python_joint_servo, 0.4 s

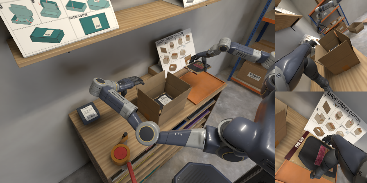R joints 64 90 -78 94 75 -69 34, 552 -300 236, -2 8 -100, 100 -3 -2, 96, tips 16 -20 119, 21 111 121, 4 111 124, -12 110 121, -27 100 104. L joints 36 86 -51 27 114 -109 -86, 587 269 283, 0 -37 -93, 0 93 -37, 96, tips 15 36 106, 21 -129 107, 4 -130 108, -12 -131 104, -31 -125 83. Torso joints 590. Base. Camera 74 648 932, 55 -45 -70, -63 -78 0
right.servo_j([1.121, 1.569, -1.370, 1.633, 1.308, -1.202, 0.596])
right.gripper.move(0.096)
right.move_thumb(0.016, -0.020, 0.119)
right.move_index(0.021, 0.111, 0.121)
right.move_middle(0.004, 0.111, 0.124)
right.move_ring(-0.012, 0.110, 0.121)
right.move_little(-0.027, 0.100, 0.104)
left.servo_j([0.620, 1.499, -0.895, 0.472, 1.990, -1.895, -1.504])
left.gripper.move(0.096)
left.move_thumb(0.015, 0.036, 0.106)
left.move_index(0.021, -0.129, 0.107)
left.move_middle(0.004, -0.130, 0.108)
left.move_ring(-0.012, -0.131, 0.104)
left.move_little(-0.031, -0.125, 0.083)
torso.move(0.590)
base.move(0.000, 0.000, 0.000)

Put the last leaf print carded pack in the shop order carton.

right.servo_j([0.745, 1.709, -1.360, 1.550, 1.309, -1.342, 0.873])
right.move_thumb(0.014, -0.013, 0.121)
right.move_index(0.020, 0.101, 0.125)
right.move_middle(0.004, 0.105, 0.125)
right.move_ring(-0.011, 0.104, 0.122)
right.move_little(-0.028, 0.103, 0.103)
left.servo_j([0.624, 1.493, -0.896, 0.478, 1.989, -1.892, -1.505])
left.move_middle(0.004, -0.131, 0.108)
left.move_ring(-0.013, -0.132, 0.105)
torso.move(0.593)
